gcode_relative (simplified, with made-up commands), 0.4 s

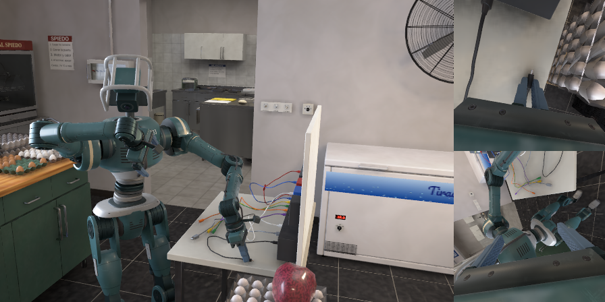R 418 -114 412, -48 61 -62, 35 -52 -78, 110. L 598 185 16, 25 23 -94, 64 -76 -1, 10. Base. Camera 1606 -738 771, -75 61 -24, 63 78 2

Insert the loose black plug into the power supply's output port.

T2 G91 G1 X-8.2 Y1.9 Z71.6 A0.0 B0.1 C-0.8 S0.2
